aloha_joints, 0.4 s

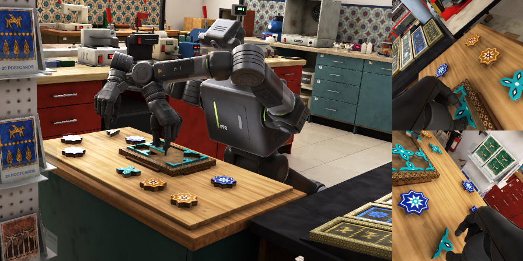R joints 124 77 -83 125 91 -71 24, 481 -266 58, 0 1 -100, 89 46 1, 17, tips 15 24 125, 15 70 125, 6 43 74, -10 40 66, -22 39 59. L joints 144 6 -117 81 111 -109 151, 550 85 70, 0 0 -100, -1 -100 0, 7, tips 16 -30 124, 16 -60 126, 7 -45 63, -10 -43 55, -22 -41 51. Torso joints 88. Base. Camera 1460 1095 489, -70 -67 -26, -71 70 7
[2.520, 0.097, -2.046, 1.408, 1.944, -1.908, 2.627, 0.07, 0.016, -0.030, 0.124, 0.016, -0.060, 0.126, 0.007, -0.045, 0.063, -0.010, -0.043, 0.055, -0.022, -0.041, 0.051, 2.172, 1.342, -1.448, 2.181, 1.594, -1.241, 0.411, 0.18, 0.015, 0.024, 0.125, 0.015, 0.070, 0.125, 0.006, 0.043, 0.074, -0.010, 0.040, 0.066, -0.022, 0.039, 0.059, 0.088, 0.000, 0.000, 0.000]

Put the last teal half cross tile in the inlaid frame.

[2.516, 0.091, -2.043, 1.403, 1.945, -1.911, 2.630, 0.00, 0.018, -0.047, 0.120, 0.018, -0.045, 0.120, 0.007, -0.045, 0.063, -0.011, -0.044, 0.055, -0.021, -0.041, 0.051, 2.171, 1.344, -1.448, 2.184, 1.585, -1.247, 0.418, 0.18, 0.015, 0.024, 0.125, 0.015, 0.069, 0.125, 0.006, 0.044, 0.074, -0.010, 0.040, 0.066, -0.021, 0.039, 0.059, 0.088, 0.000, 0.000, 0.000]
